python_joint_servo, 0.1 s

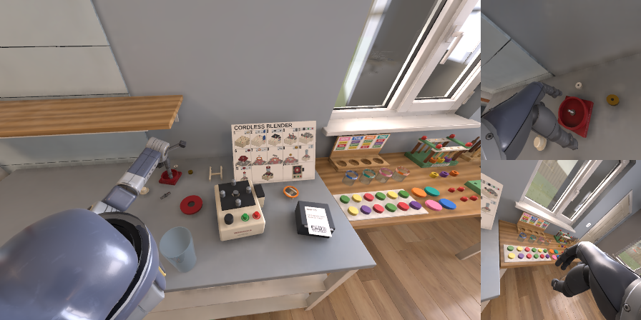R joints 67 64 -44 121 49 -93 27, 477 -319 339, 34 -3 -94, 94 -8 34, 26, tips 15 26 125, 24 68 126, 6 67 125, -10 40 66, -21 39 60. L joints 75 61 -65 58 28 -65 46, 472 672 73, 0 0 -100, -42 -91 0, 96, tips 15 11 123, 23 -100 126, 6 -104 126, -10 -40 66, -22 -39 60. Torso joints 604. Base. Head 30 39. Camera 107 43 656, 67 38 -64, 50 -87 0
right.servo_j([1.169, 1.112, -0.765, 2.118, 0.855, -1.631, 0.469])
right.gripper.move(0.026)
right.move_thumb(0.015, 0.026, 0.125)
right.move_index(0.024, 0.068, 0.126)
right.move_middle(0.006, 0.067, 0.125)
right.move_ring(-0.010, 0.040, 0.066)
right.move_little(-0.021, 0.039, 0.060)
left.servo_j([1.307, 1.071, -1.142, 1.007, 0.482, -1.139, 0.795])
left.gripper.move(0.096)
left.move_thumb(0.015, 0.011, 0.123)
left.move_index(0.023, -0.100, 0.126)
left.move_middle(0.006, -0.104, 0.126)
left.move_ring(-0.010, -0.040, 0.066)
left.move_little(-0.022, -0.039, 0.060)
torso.move(0.604)
base.move(0.000, 0.000, 0.000)
head.move(0.518, 0.689)

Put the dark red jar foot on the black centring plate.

right.gripper.move(0.027)
left.servo_j([1.305, 1.070, -1.141, 0.997, 0.480, -1.133, 0.794])
left.move_thumb(0.015, 0.011, 0.124)
left.move_index(0.024, -0.103, 0.125)
left.move_little(-0.021, -0.039, 0.059)
